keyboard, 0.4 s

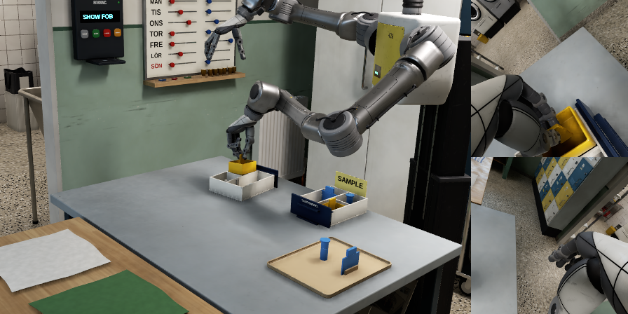R -24 268 2069, 0 100 0, -99 0 -15, 104, tips 9 -10 133, 25 112 135, 7 113 135, -11 113 131. L 41 575 1884, 6 98 -18, 77 -16 -62, 0, tips 18 -44 133, 25 -60 133, 10 -60 132, -11 -43 71. Base. Camera 676, 1 29 96, 100 -3 0

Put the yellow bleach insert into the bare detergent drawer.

L> d2 f8 s5 i4 j1
